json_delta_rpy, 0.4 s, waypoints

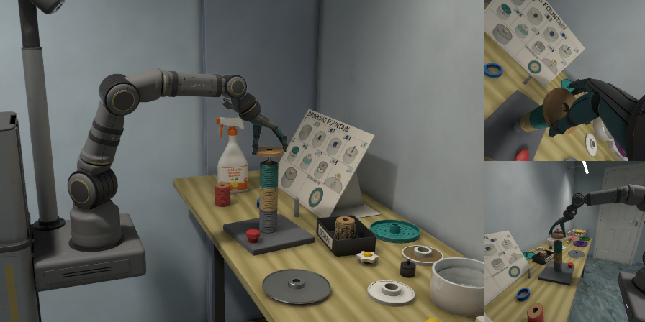R 551 2 274, -2 0 -100, 100 -1 -2, 81, tips 6 6 106, 19 105 96, 3 96 104. Base. Camera -48 -1522 722, 31 91 -28, 94 -33 0

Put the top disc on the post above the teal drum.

{"arm": {"position": {"x": -0.4, "y": 0.7, "z": -24.4}, "grip": 0.83, "thumb": {"thumb_x": 0.8, "thumb_y": 14.8, "thumb_z": 0.9}, "index": {"index_x": -0.1, "index_y": 0.0, "index_z": 0.0}, "middle": {"middle_x": 0.7, "middle_y": -13.3, "middle_z": 2.5}}, "base": {"forward": 0.1, "left": 0.0, "turn_left": 0.0}}
